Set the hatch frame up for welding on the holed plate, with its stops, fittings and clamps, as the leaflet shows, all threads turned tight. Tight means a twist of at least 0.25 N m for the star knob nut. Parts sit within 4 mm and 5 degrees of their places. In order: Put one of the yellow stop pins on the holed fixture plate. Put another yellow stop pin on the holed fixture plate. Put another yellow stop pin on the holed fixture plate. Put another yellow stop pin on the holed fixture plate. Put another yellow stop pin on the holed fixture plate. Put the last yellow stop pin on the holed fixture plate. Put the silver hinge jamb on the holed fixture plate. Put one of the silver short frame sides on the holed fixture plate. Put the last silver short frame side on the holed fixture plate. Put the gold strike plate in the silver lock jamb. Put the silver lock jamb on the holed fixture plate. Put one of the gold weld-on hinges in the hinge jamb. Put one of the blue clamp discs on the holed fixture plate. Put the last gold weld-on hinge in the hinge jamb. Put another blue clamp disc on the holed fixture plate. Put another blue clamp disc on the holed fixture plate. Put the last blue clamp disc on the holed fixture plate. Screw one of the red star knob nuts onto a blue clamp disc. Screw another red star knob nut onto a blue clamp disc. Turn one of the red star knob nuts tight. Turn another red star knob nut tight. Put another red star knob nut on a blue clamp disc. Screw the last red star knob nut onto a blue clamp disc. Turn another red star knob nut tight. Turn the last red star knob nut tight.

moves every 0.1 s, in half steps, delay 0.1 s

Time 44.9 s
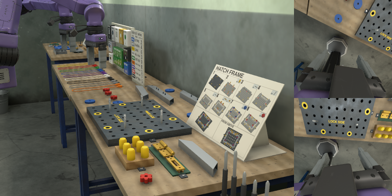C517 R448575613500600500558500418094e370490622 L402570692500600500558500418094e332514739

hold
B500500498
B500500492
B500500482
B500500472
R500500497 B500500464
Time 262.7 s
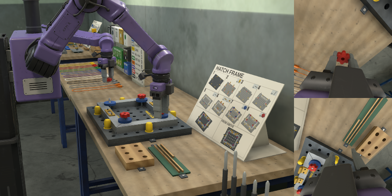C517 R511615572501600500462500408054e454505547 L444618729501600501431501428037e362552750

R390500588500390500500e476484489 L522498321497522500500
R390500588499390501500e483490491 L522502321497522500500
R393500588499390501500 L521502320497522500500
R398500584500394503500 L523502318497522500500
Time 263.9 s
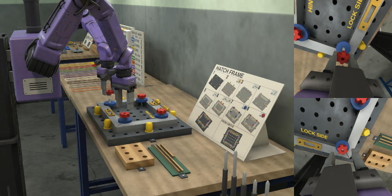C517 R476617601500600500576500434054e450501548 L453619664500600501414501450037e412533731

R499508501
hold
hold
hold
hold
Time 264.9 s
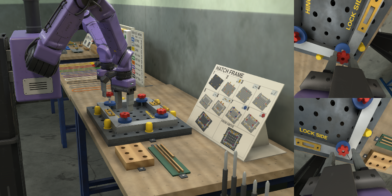C517 R476619601500600500576500435054e451502550 L453621663500600500413500451037e414534730

R501516499 L503510500
R499516499 L500512500
R499516499 L500514500
R499516499 L500514500
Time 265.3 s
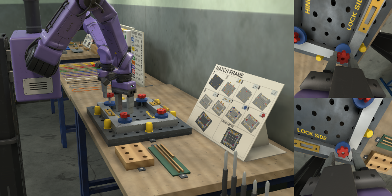C517 R476622601500600500576500435054e453503551 L453622663500600500413500451037e414535730

R500516500 L500514500
R500516500 L500514500
R501516499 L500514500
R500516497 L500514500
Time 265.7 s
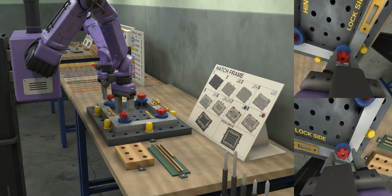C517 R476624601500600500576500435054e455504553 L453625663500600500413500450037e415536730

R500514497 L500512500
R500510500
L500504500
hold
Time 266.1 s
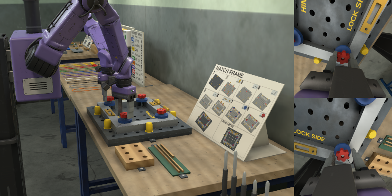C517 R476626601500600500576500435054e455505555 L453627663500600500413500451037e416537730

hold
R500500500500500500474
hold
hold
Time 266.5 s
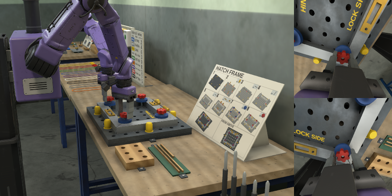C517 R476627601500600500576500435037e456505555 L453627663500600500413500451037e416537730

hold
hold
hold
R501500499500500500512
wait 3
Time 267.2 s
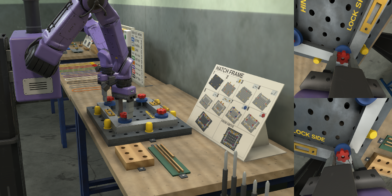C517 R476627601500600500576500435049e456505554 L453627663500600500413500451037e416537730

R500500500500474500500
R500500500500430500500
R500500500500388500500e529536443
R500500500500360500500
